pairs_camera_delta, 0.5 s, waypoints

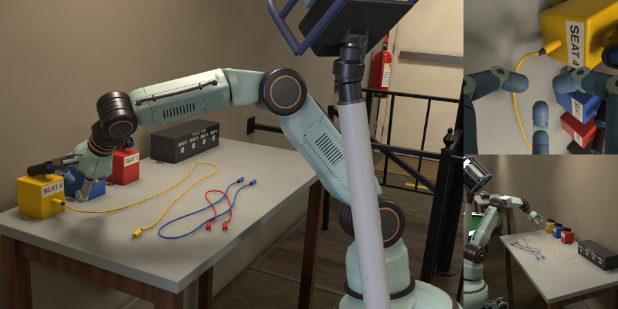R -356 78 1230, -49 63 61, -13 -74 66, 28, tips 0 -22 133, 19 11 133, -19 11 133. Base. Camera 1336, 5 -96 -27

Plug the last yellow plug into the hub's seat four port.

position x=+54 y=-8 z=-10 rotation rx=-3.1 ry=-16.7 rz=-28.9 grip=+1 thumb thumb_x=+0 thumb_y=+0 thumb_z=+0 index index_x=-1 index_y=-1 index_z=-1 middle middle_x=+0 middle_y=+0 middle_z=+0 | base forward=+0 left=+0 turn_left=+0.0
